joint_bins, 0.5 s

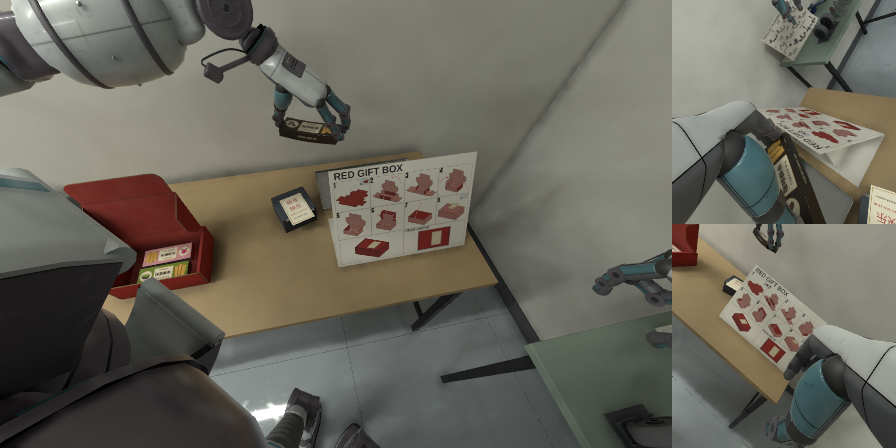R joints 68 88 -55 134 96 -54 -11, 463 -286 334, -1 1 -100, 57 82 0, 39, tips 21 17 153, 22 99 155, 8 54 93. L joints 101 86 -83 122 105 -56 -45, 548 361 370, 25 9 -97, -31 95 1, 119, tips 21 20 149, 30 -129 154, 6 -131 154. Torso joints 534. Base. Camera 134 37 720, 49 30 -82, 52 -85 0

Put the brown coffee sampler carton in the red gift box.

128 128 128 128 128 128 128 85 128 128 128 128 128 128 128 128 128 128 128 128 128 128 128 128 246 128 128 128 128 128 128 128 128 128 128 128 128 190
